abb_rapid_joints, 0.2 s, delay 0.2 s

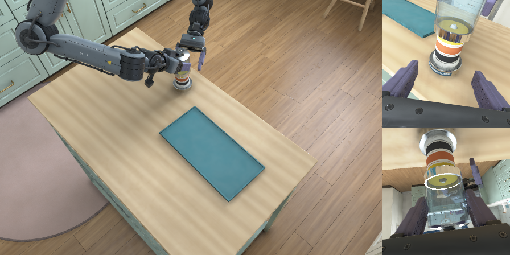R joints -31 37 1 117 -65 -10 7, 235 -175 142, 13 73 -67, -98 18 0, 67. L joints 12 28 -82 86 -4 9 -165, 225 -96 47, 15 -92 -37, -99 -16 0, 94. Torso joints 643. Base. Camera 658 -922 1036, -25 48 -84, 91 42 -3
T_ROB_R: MoveAbsJ [-31.4,36.8,1.1,117.4,-65.3,-9.8,6.9], vmax, fine, tool0;
T_ROB_R: g_MoveTo 66.7;
T_ROB_L: MoveAbsJ [11.7,28.4,-82.2,85.9,-3.9,9.2,-165.3], vmax, fine, tool0;
T_ROB_L: g_MoveTo 94.0;
Set_torso [643.4];
Set_base [0.0,0.0,0.0];

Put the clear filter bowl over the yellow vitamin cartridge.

T_ROB_R: MoveAbsJ [-29.2,34.9,-2.7,109.0,-62.4,-9.5,-0.3], vmax, fine, tool0;
T_ROB_R: g_MoveTo 46.5;
